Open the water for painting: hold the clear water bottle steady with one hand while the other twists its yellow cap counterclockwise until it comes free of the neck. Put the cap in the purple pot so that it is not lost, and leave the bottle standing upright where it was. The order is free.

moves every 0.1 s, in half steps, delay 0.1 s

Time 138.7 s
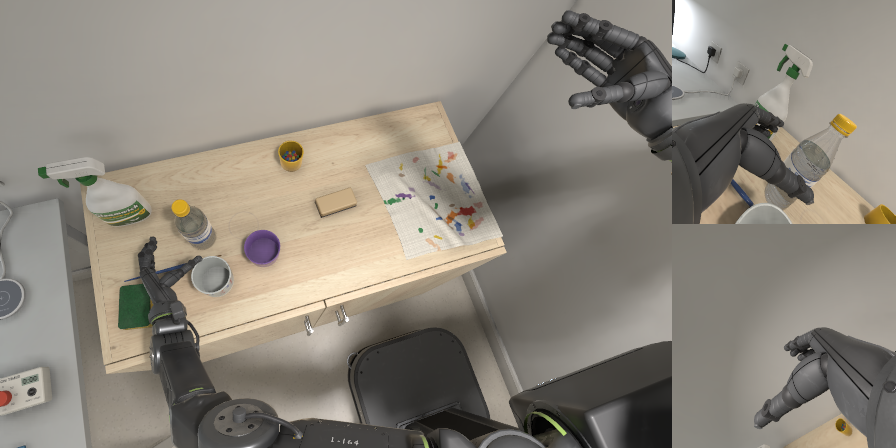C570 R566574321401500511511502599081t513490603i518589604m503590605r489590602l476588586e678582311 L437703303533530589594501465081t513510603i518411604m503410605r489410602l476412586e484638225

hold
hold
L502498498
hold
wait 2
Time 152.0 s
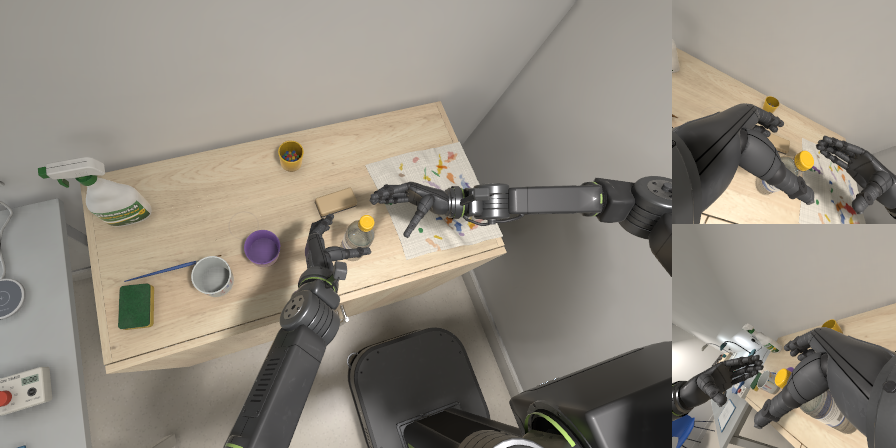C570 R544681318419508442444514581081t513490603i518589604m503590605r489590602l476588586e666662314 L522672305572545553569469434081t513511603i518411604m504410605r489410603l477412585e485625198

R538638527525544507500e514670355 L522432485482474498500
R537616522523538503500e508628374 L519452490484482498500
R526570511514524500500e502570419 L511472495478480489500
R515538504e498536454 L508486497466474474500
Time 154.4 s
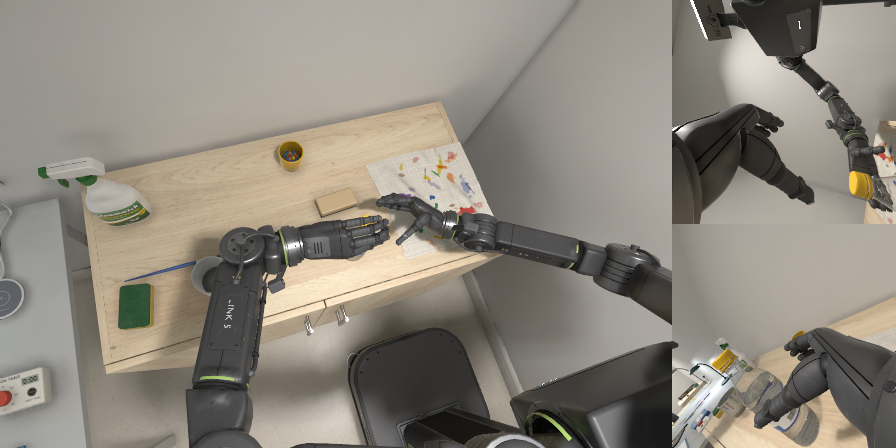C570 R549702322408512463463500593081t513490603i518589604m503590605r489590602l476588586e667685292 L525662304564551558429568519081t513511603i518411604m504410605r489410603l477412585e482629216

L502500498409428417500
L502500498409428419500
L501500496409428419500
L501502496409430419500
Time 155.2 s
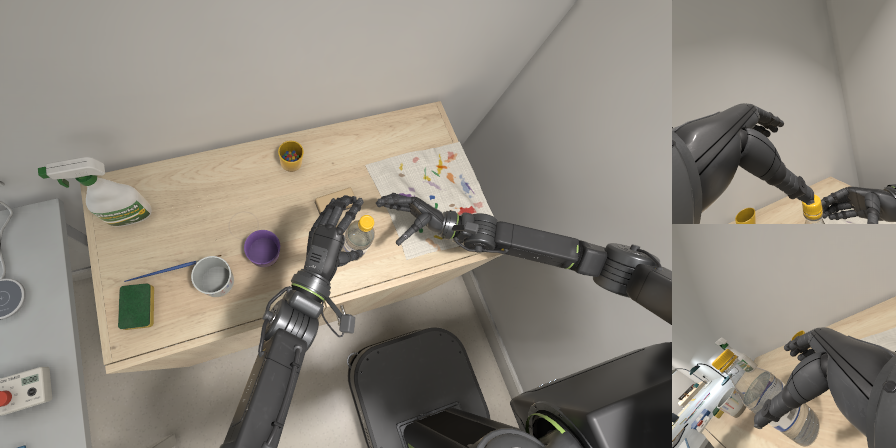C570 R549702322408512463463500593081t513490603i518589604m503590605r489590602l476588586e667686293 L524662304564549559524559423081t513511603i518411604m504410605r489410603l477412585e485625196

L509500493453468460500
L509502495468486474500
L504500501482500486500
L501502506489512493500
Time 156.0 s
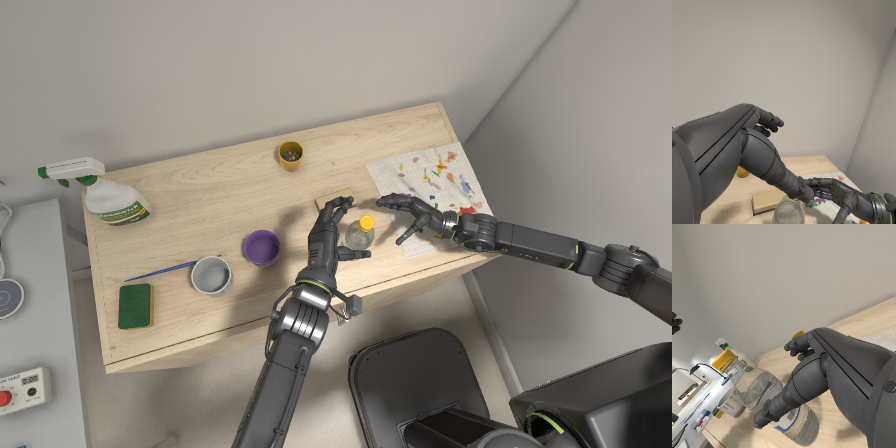C570 R549702322408512463463500593081t513490603i518589604m503590605r489590602l476588586e668686292 L524663306572551547535532412081t513511603i518411604m504410605r489410603l477412585e485624197

L492516519485530496500
L493522521483536496500
L491528525481542494500e488530566
L493536527479546495500e490532582
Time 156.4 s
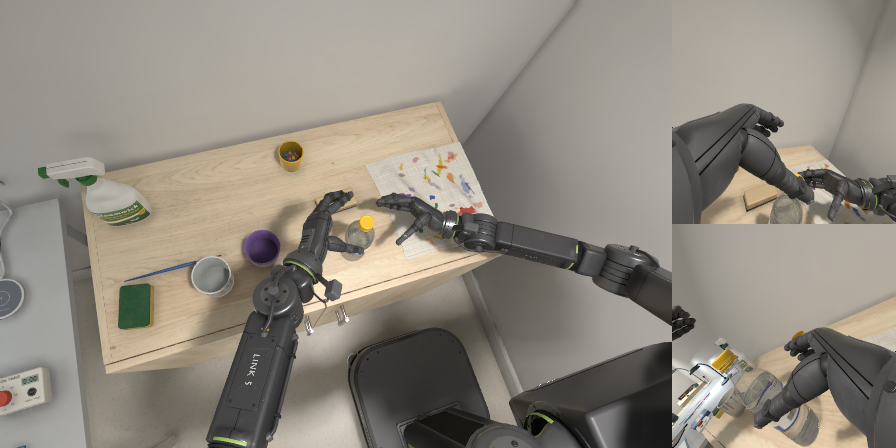C570 R549702322408512463463500593081t513490603i518589604m503590605r489590602l476588586e668686292 L522666309581551529519525405081t513511603i518411604m504410605r489410603l477412585e483628204

L496538531477548495500
L498542533477548495500
L500542534479548495500
L505544536481546494500
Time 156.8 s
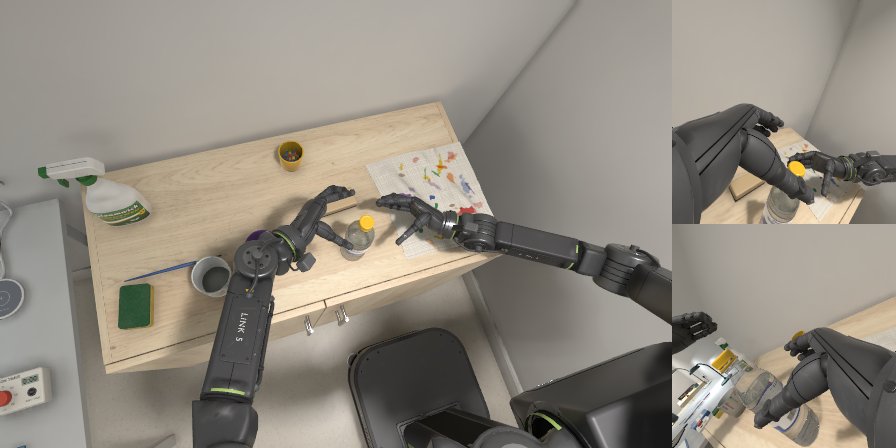C570 R549702323408512463463500593081t513490603i518589604m503590605r489590602l476588586e667685292 L522672313587550501493513401081t513511603i518411604m504410605r489410603l477412585e483633219

L507548535481546494500
L508550535481546494500
L510550535483544496500
L512544529485538496500
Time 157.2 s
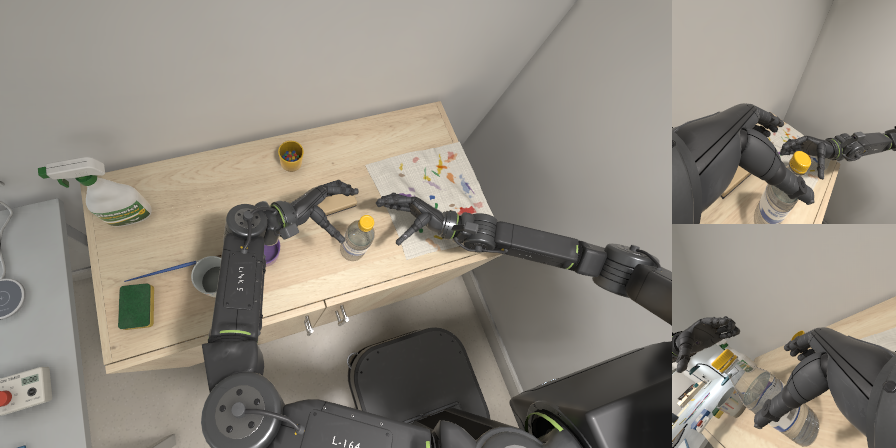C570 R549702322408512463463500593081t513490603i518589604m503590605r489590602l476588586e667685292 L522680318585545474469504405081t513511603i518411604m504410605r489410603l477412585e487640238

L513534523490530497500
L510522513494518499500
hold
L504502499498504500500
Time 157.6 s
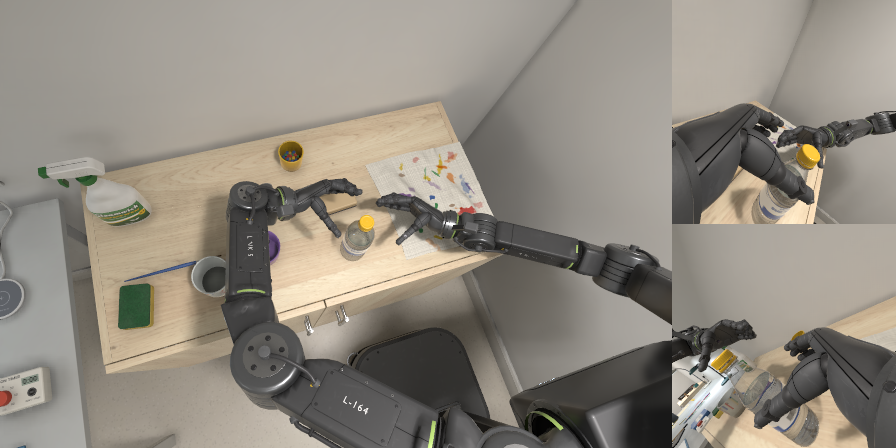C570 R549702323408512463463500593081t513490603i518589604m503590605r489590602l476588586e668686292 L523685321582542461457500410081t513511603i518411604m504410605r489410603l477412585e492643249

hold
hold
hold
hold
hold
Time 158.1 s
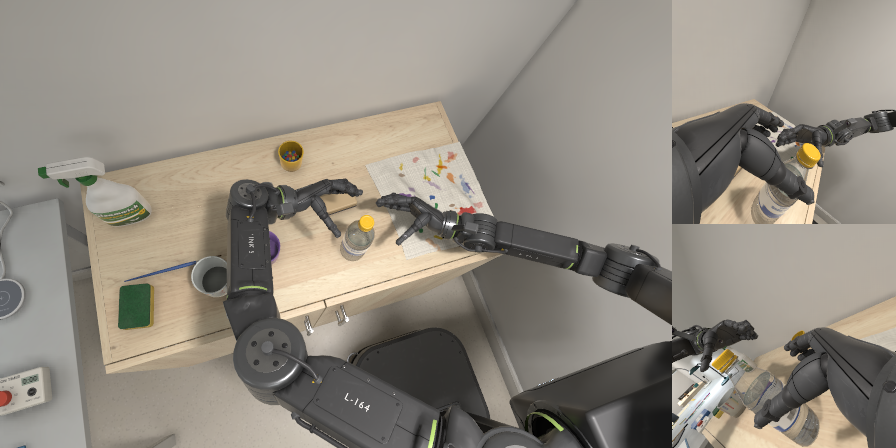C570 R549702323408512463463500593081t513490603i518589604m503590605r489590602l476588586e667685292 L523685321582542460456500410081t513511603i518411604m504410605r489410603l477412585e492643250

R504498498
R505496495
hold
hold
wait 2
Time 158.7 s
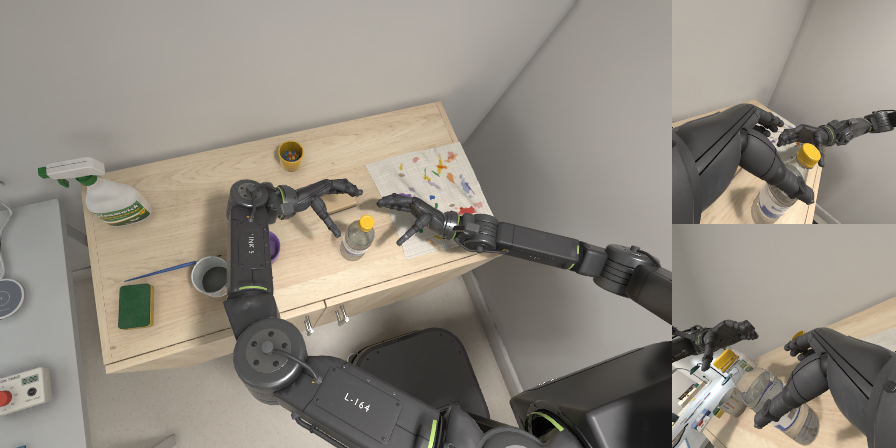C570 R550702322408512463463500593081t513490603i518589604m503590605r489590602l476588586e668686292 L523685321582542460456500410081t513511603i518411604m504410605r489410603l477412585e492643250

Lm500503500
Li498500500m500520498r500513501l500504502
Li496500500m500543484r501541492l502524506
Li496500500m501546463r502551471l505549493
Li497500500m502528464r502539457l505549469
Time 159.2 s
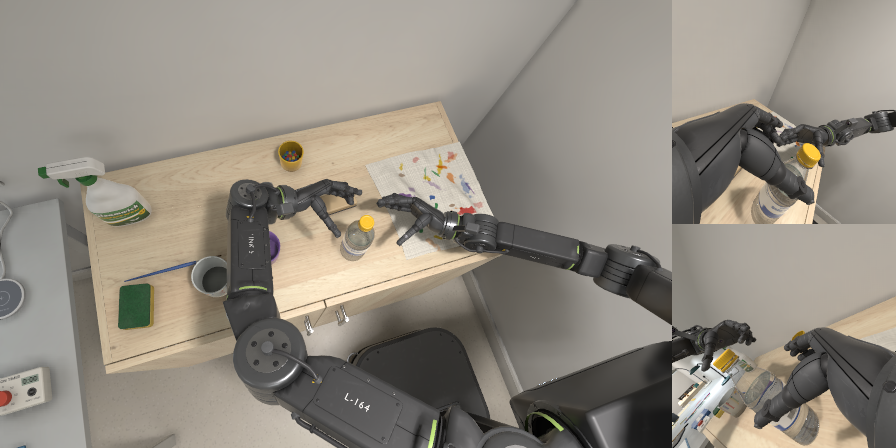C570 R550702322408512463463500593081t513490603i518589604m503590605r489590602l476588586e668686292 L523685321582542460456500410066t513511603i514411604m504454588r490451593l479440591e492643250

Lm501510478r501515466l503528461
Lr501503483l501506475
Lm500501495l500499490
hold
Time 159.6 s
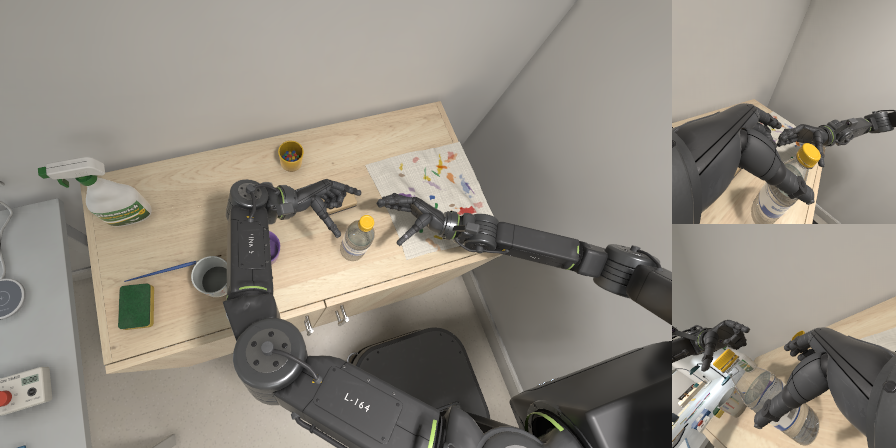C570 R550702322408512463463500593081t513490603i518589604m503590605r489590602l476588586e668686292 L523685321582542460456500410061t513510603i513411604m505463565r492467559l482468553e492643250

R496504497 Lr500499497l500500497
R487510494502502500500
R470520486
R453528478
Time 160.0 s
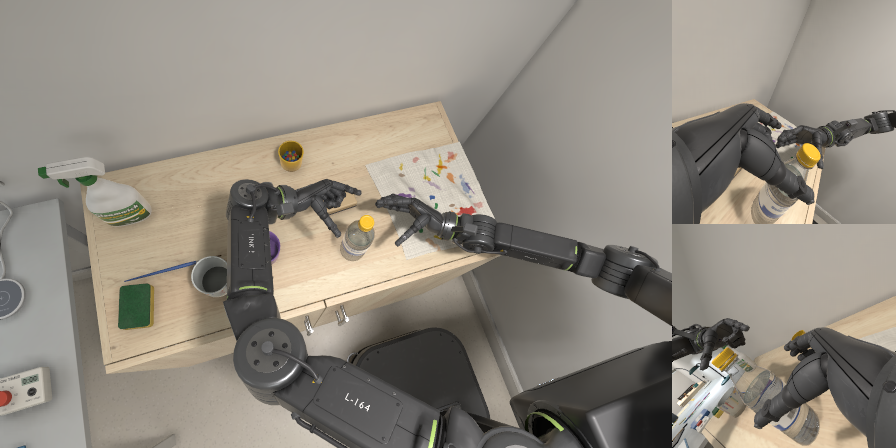C570 R548703322408512464464500593081t513490603i518589604m503590605r489590602l476588586e666687291 L523685321582542460456500410061t513510603i513411604m505463562r492466556l482467550e492643250

R438534472
R427532467
R425526467
R430516469
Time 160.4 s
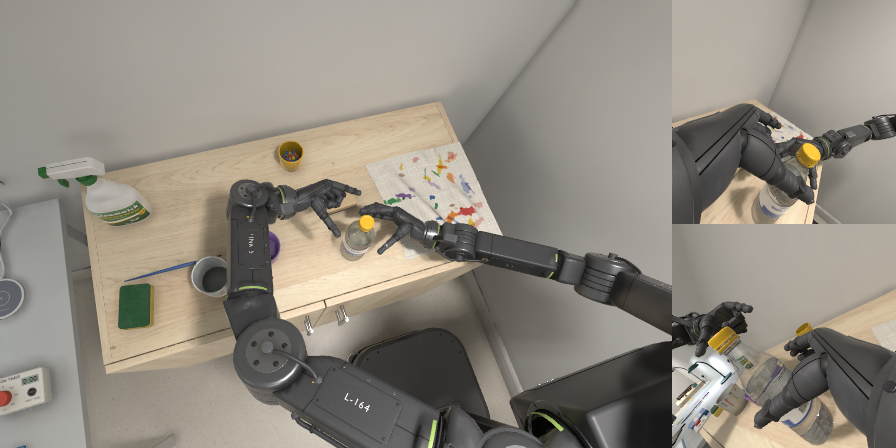C570 R537709317408512464464500593081t513490603i518589604m503590605r489590602l476588586e655689287 L523685321582542460456500410061t513510603i513411604m505463562r492466556l482467550e492643250

R444508475
R459504481
R476500487
R487500494
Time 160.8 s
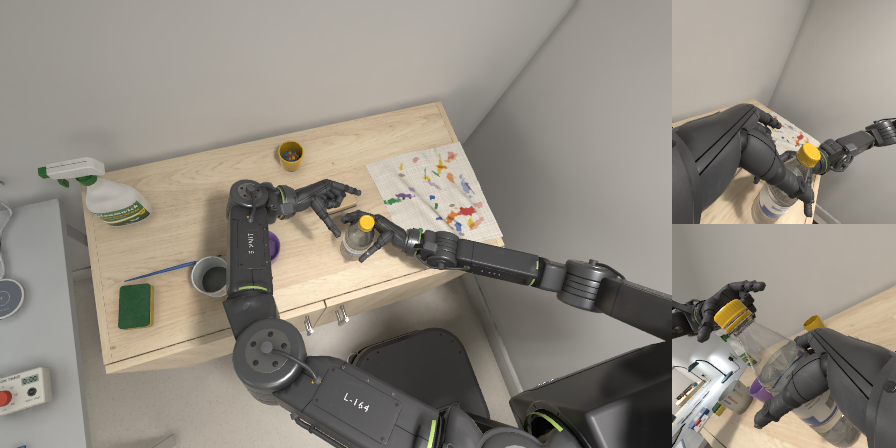C570 R529710314407512464464500593081t513490603i518589604m503590605r489590602l476588586e647689285 L523685321582542460456500410061t513510603i513411604m505463562r492466556l482467550e492643250

hold
hold
R502498498
Rt500501500m500498500r500498500l500499501
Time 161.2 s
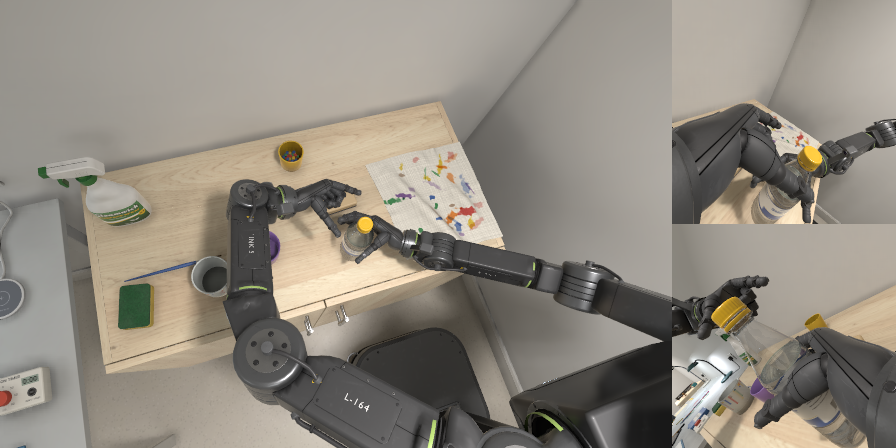C570 R528710314407512464464500593081t513490603i518589604m503590605r489590602l476588586e646689284 L523685321582542460456500410061t513510603i513411604m505463562r492466556l482467550e492643250

Rt500505501m500495500r500495500l500497502
Rm500495500r500495500
Rt500508501m500495500r500495500l500497502
Rm500495500r500495500l500496502
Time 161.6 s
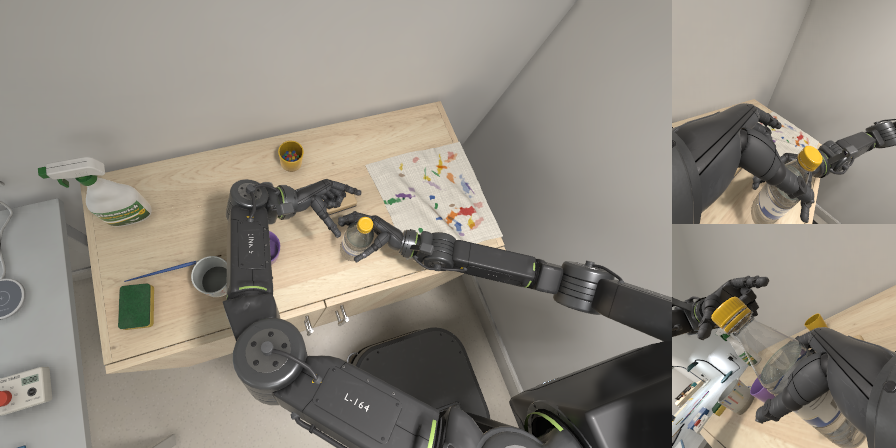C570 R528710314407512464464500593079t513495604i518589604m503584605r490584602l476585588e646690284 L523685321582542460456500410061t513510603i513411604m505463562r492466556l482467550e492643250

Rt500505500m500495500r500495500
Rt500504500m500495500r500495500l500497501
Rt500504500m500495500r500495500l500498501
Rt500505500m500495500r500495500
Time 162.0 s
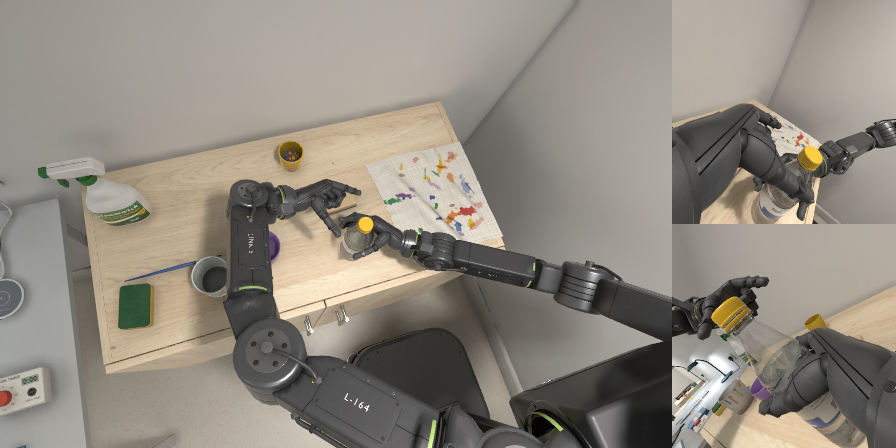C570 R528710314407512464464500593069t513502605i518589604m503578605r490578602l476581589e646690284 L523685321582542460456500410061t513510603i513411604m505463562r492466556l482467550e492643250

Rt500505500m500495500r500495500l500495502
Rt500499500m500495500r500495500l500502499
Rm500495500r500495500
Rm500495500r500495500
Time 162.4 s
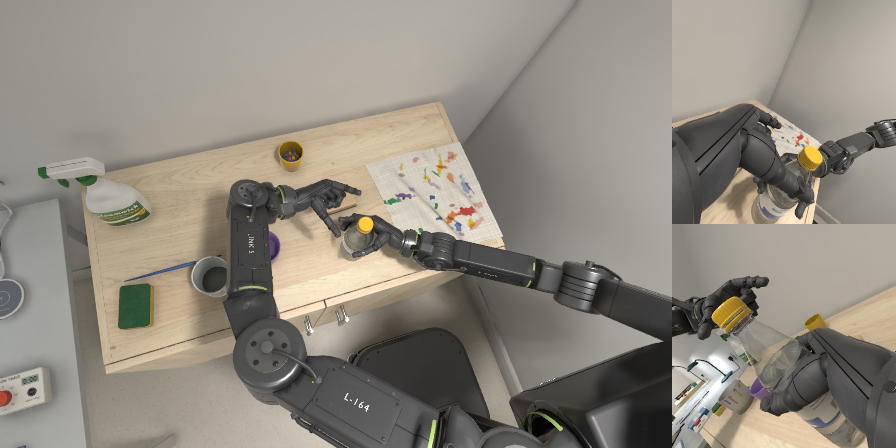C570 R528710314407512464464500593065t513503605i518589604m504572605r490571602l476582589e646690284 L523685321582542460456500410061t513510603i513411604m505463562r492466556l482467550e492643250

Rm500495500r500495500
Rm500495500r500495500l500501499
Rm500495500r500501500
Rm500495500r500501500l500503499
